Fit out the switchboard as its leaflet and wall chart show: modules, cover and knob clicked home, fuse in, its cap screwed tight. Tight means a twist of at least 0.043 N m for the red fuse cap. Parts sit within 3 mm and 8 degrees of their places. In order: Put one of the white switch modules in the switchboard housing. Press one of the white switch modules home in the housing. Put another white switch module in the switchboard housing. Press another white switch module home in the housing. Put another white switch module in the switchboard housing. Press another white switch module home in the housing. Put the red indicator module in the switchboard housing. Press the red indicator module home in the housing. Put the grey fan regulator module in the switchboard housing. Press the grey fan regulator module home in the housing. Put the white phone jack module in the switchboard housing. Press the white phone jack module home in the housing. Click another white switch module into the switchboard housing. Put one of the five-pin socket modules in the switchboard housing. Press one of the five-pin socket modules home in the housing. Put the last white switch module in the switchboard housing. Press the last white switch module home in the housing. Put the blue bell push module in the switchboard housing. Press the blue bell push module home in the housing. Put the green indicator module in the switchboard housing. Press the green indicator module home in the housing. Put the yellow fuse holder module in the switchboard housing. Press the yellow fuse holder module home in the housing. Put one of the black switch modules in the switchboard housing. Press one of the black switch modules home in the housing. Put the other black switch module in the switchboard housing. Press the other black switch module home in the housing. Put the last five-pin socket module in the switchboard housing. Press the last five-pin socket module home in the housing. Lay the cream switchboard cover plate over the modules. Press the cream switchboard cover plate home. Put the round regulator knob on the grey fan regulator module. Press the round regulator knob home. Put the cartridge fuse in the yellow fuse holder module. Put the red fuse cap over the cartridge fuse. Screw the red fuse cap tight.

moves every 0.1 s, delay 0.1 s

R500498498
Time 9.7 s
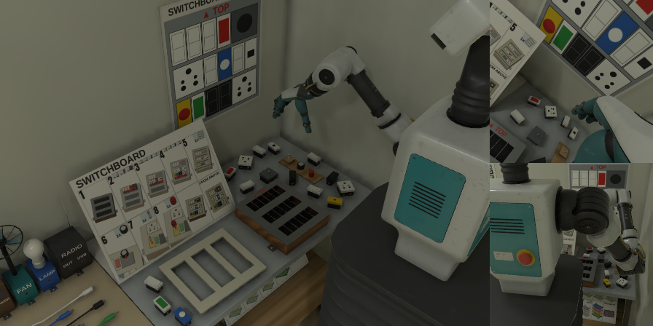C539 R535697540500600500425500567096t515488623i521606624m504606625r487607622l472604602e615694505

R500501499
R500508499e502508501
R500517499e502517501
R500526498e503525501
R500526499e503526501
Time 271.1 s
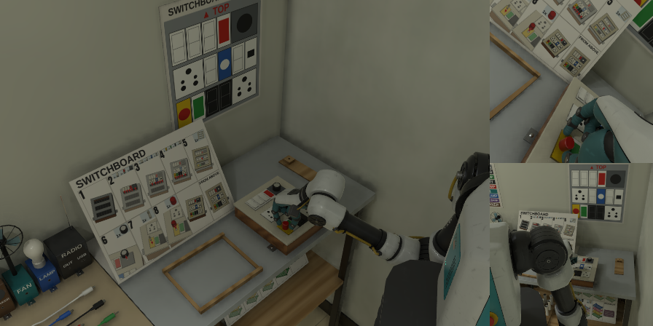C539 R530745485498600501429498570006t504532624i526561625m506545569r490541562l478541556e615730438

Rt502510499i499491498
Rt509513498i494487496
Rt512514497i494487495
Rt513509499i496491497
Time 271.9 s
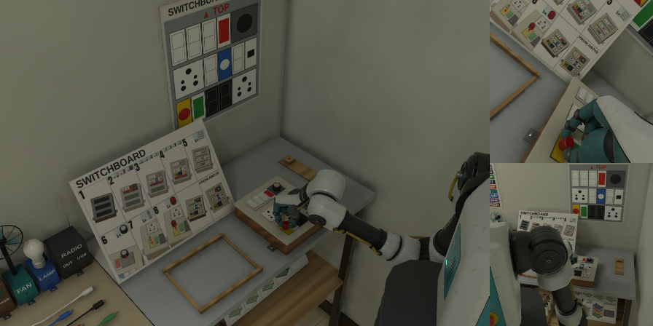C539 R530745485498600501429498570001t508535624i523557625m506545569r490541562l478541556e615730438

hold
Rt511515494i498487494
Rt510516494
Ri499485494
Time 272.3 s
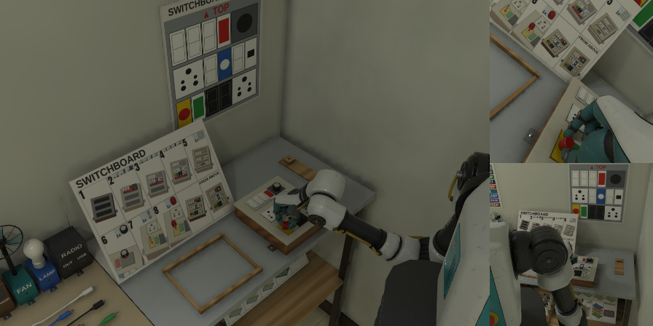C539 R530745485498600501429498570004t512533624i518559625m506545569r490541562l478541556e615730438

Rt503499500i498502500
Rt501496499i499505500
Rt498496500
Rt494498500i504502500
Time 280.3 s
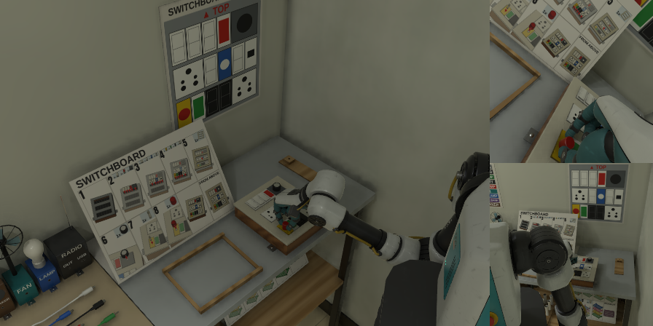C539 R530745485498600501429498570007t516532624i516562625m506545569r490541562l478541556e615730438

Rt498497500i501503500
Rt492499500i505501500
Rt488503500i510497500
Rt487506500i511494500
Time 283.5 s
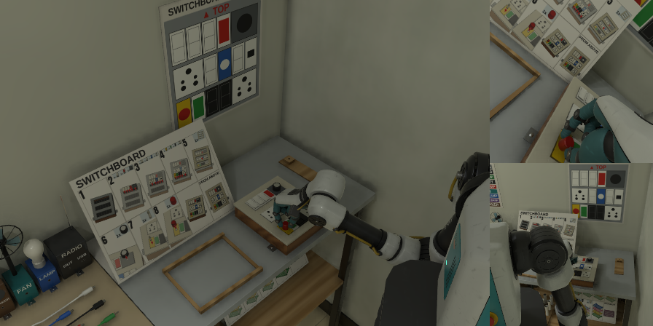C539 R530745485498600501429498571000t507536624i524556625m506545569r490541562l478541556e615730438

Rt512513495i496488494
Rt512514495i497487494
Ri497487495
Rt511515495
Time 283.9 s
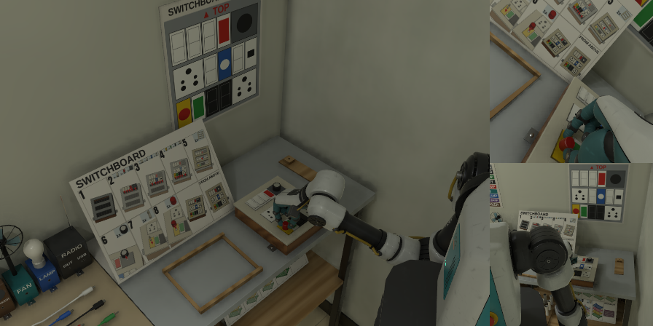C539 R530746485498600501429498570003t509534624i519558625m506545569r490541562l478541556e615730438

Rt507499500i497502500
Rt506496500i498504500
Rt505495500i498505500
Rt499497500i502503500
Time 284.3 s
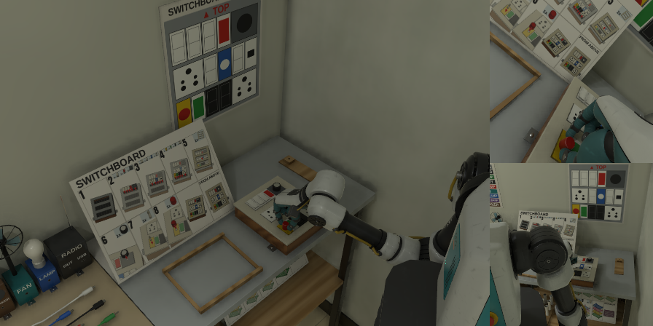C539 R530746485498600501429498570008t515531624i515562625m506545569r490541562l478541556e615730438

Rt492500500i507501500
Rt488504500i511497500
Rt489507500i511494500
Rt495508499i505493499
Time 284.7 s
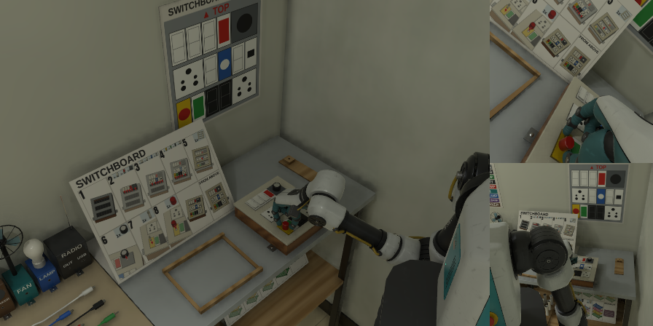C539 R530746485498600501429498571006t504532624i527561625m506545569r490541562l478541556e615730438

Rt504510499i498490498
Rt510513498i494487496
Rt511513497i494487495
Rt512509498i495491496
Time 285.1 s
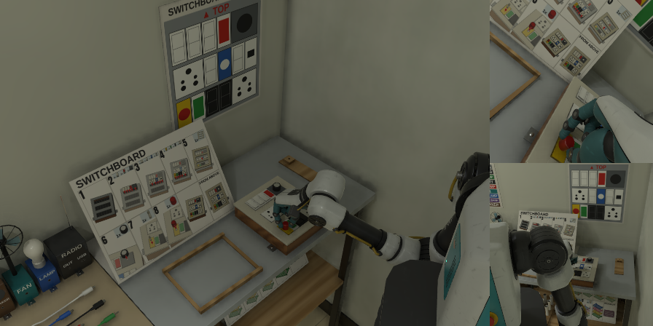C539 R530746485498600501429498571000t505538624i525554625m506545569r490541562l478541556e615730438

Rt513509498
Rt513510497
Ri496490495
Rt514512496
Rt514513495i496489495
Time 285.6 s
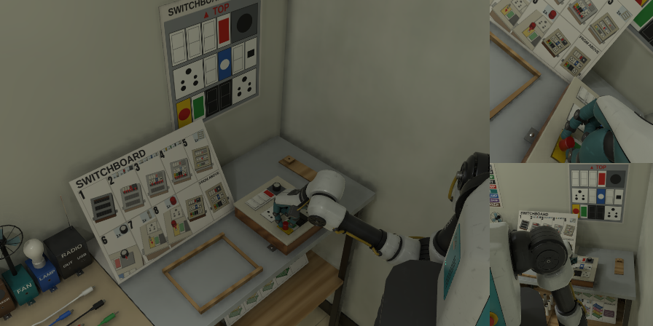C539 R530746485498600501429498570000t505536623i522556625m506545569r490541562l478541556e615730438

hold
Ri498488495
Rt515515495
Rt512510497i499493497
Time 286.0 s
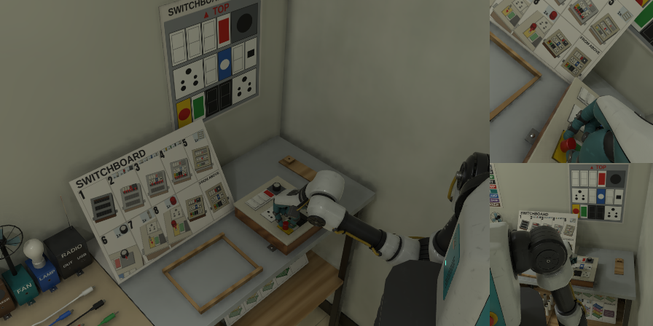C539 R529746485498600501429498570001t504534623i519556624m506545569r490541562l478541556e615730438

Rt512500500i498503500
Rt510495501i497509501
hold
Rt501497500
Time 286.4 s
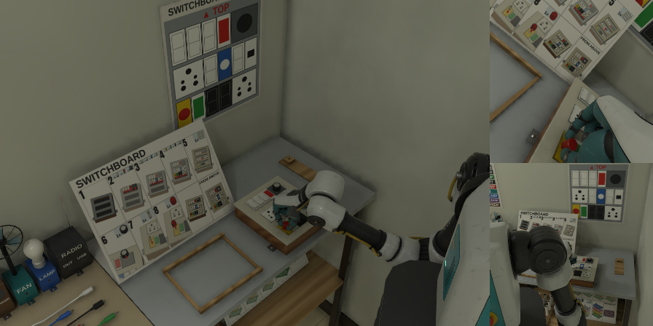C539 R529746485498600501429498570006t514531624i516560625m506545569r490541562l478541556e615730438

Ri500501500
hold
hold
Ri500501500m500499503r500500502l500500501
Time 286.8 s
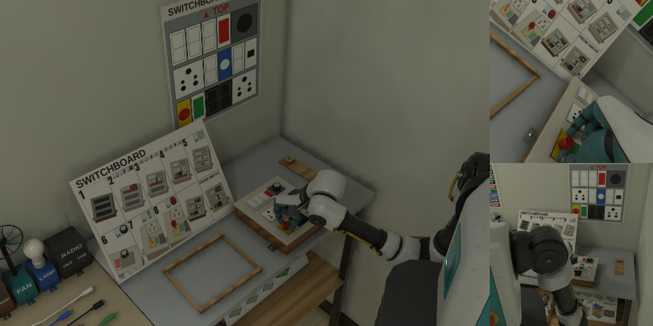C539 R530746485498600501429498571011t515528624i515564625m506545569r490541562l478541556e615730438

Rt500500501m500499504r500498503l501499503
Rm500499504r500499503
R500498499t500497500i500504500m500500502l501499503
R500497499t500497500m500500502r500500501l500500501
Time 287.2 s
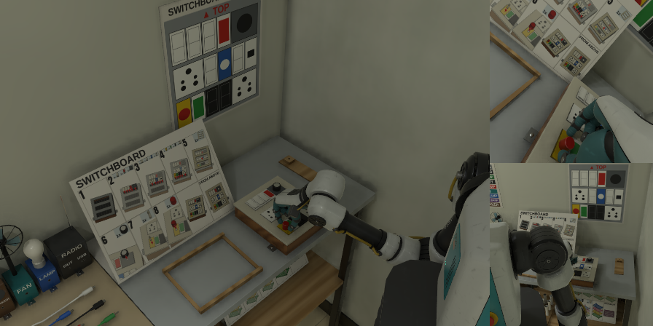C539 R530746485498600501429498571011t515528624i516565625m506544573r490540565l479539559e615730438

R500491499t500488500i500512500m500500501l500500501
R500482499t500488500i499512500
R500469499
R500456499t500496500
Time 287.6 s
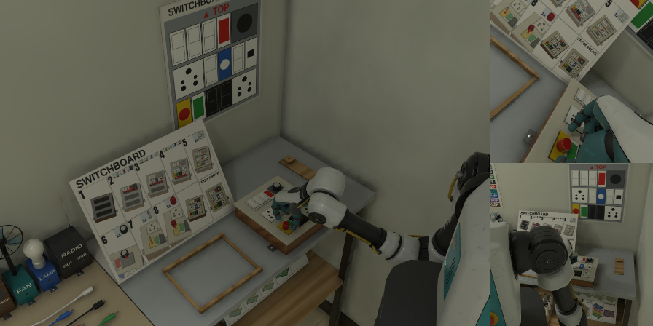C539 R530742485498600501429498571027t515518624i515576625m506544574r490540566l478539560e614730439

R502449496
R508449490
R515460482
R522474475
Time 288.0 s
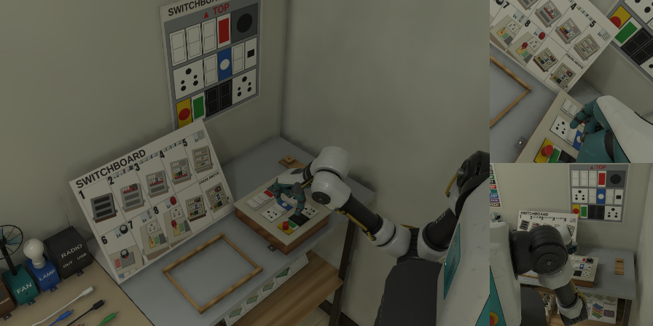C539 R532722483498600501429497571032t515514624i515580625m506544574r490540566l478539560e605728444

R524488473
R523495475
R516498482
hold
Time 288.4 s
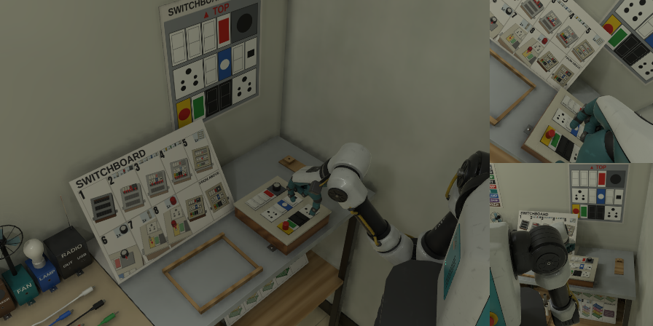C539 R540718475497600502429497571032t515514624i515580625m506544574r490540566l478539560e605730435

hold
R499499499
hold
hold
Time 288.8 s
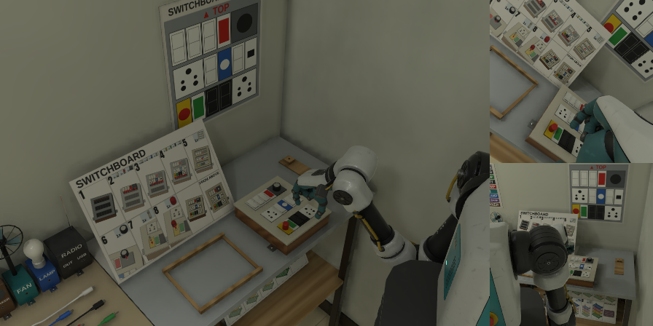C539 R542718473498600501429498571032t515514624i515580625m506544574r490540566l478539560e605730432

hold
hold
hold
hold
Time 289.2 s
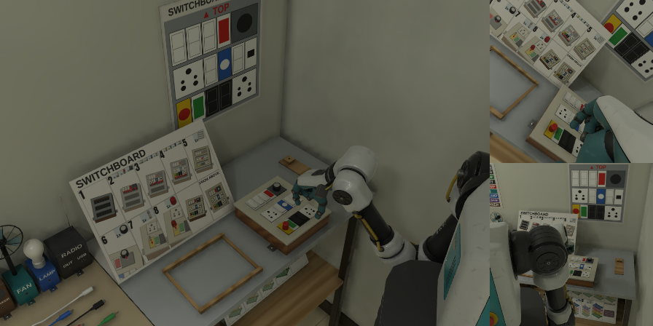C539 R542718473498600501429498571032t515514624i515580625m506544574r490540566l478539560e605730432

hold
hold
hold
hold
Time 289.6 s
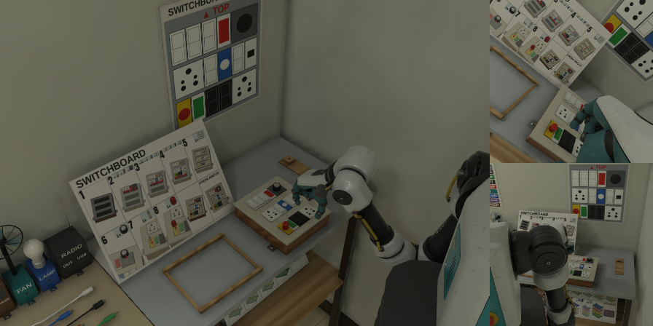C539 R542718473498600501429498571032t515514624i515580625m506544574r490540566l478539560e605730432

done
